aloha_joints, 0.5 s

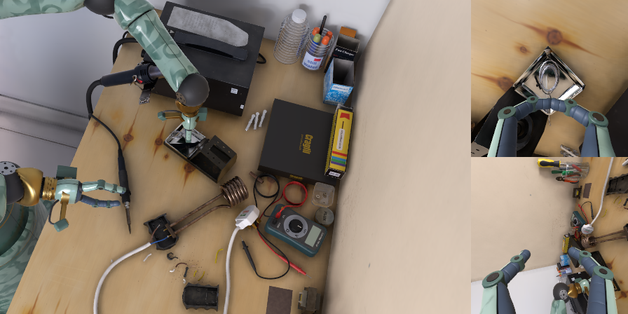R joints 120 44 -125 140 4 -73 -68, 434 -72 266, 95 23 -21, -20 -5 -98, 42, tips 0 -27 96, 0 26 97. L joints 94 36 -115 69 99 -65 -42, 491 213 37, 0 0 -100, -29 96 0, 0, tips 0 5 84, 0 -1 84. Torso joints 328. Camera 594 -419 1104, 1 50 -87, 97 22 14
[1.640, 0.635, -2.011, 1.205, 1.720, -1.127, -0.732, 0.00, 0.000, 0.005, 0.084, 0.000, -0.001, 0.084, 2.100, 0.775, -2.176, 2.447, 0.077, -1.281, -1.189, 0.51, 0.000, -0.027, 0.096, 0.000, 0.026, 0.097, 0.328]

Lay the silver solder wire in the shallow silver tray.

[1.612, 0.612, -2.006, 1.160, 1.720, -1.119, -0.761, 0.00, 0.000, 0.002, 0.081, 0.000, 0.002, 0.082, 2.100, 0.775, -2.176, 2.446, 0.076, -1.281, -1.189, 0.51, 0.000, -0.027, 0.097, 0.000, 0.027, 0.097, 0.328]
